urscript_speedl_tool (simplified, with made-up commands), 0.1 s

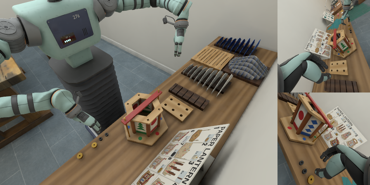R -247 568 309, -1 100 0, 88 0 -48, 30, tips 13 18 104, 20 61 105, 5 61 105. L 167 398 627, 0 100 0, 9 0 100, 13, tips 13 -27 104, 18 -52 106, 4 -52 105. Base. Camera 689, -5 74 67, 100 7 0

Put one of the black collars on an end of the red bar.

right: speedl(in_tool([-0.006, -0.007, 0.205, 0.04, 0.04, -0.16]), a=5)
right: rq_move(159)
right: set_thumb([0.000, 0.000, 0.000])
right: set_index([0.000, 0.000, 0.000])
right: set_middle([0.000, 0.000, 0.000])
left: speedl(in_tool([-0.005, -0.001, 0.003, 0.00, 0.00, 0.00]), a=5)
left: rq_move(214)
left: set_thumb([0.000, 0.000, 0.000])
left: set_index([0.000, 0.000, 0.000])
left: set_middle([0.000, 0.000, 0.000])
set_base([0.000, 0.000, 0.00])
